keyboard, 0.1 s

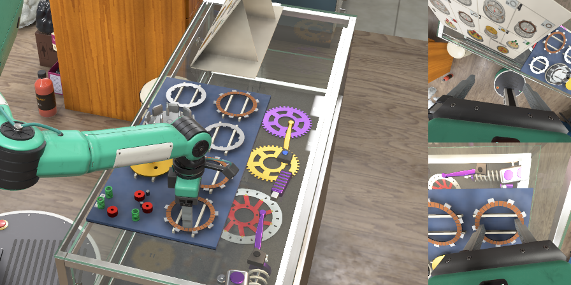R -31 1139 1107, 1 100 -1, -10 -1 -99, 68. L -61 865 1790, 0 100 0, 0 0 -100, 110. Base. Camera 1170, 1 65 76, 100 -2 0

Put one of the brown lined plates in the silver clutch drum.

R> r2 z3
